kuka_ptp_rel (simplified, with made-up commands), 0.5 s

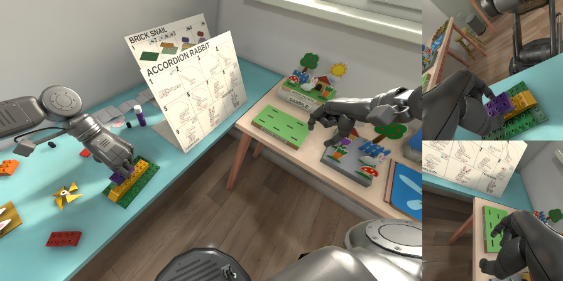R joints 45 138 -52 135 112 -26 6, 300 -440 933, 0 1 -100, 100 0 0, 28, tips 15 17 124, 15 76 125, 6 44 74, -10 40 66, -21 39 60. L joints 102 31 -106 86 132 -76 -95, 444 92 810, 1 0 -100, 76 65 0, 16, tips 16 -24 124, 15 -65 125, 7 -45 63, -10 -42 56, -22 -42 51. Torso joints 193. Base. Camera 140 -33 1269, 56 -28 -78, -38 -92 6

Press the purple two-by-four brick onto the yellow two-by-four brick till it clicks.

R: PTP_REL {A1 0.05, A2 0.02, A3 -0.02, A4 0.01, A5 0.03, A6 -0.02, A7 -0.04}
L: PTP_REL {A1 -1.16, A2 0.19, A3 -0.10, A4 0.46, A5 -1.19, A6 0.79, A7 -0.75}
L: GRIP(1.1)
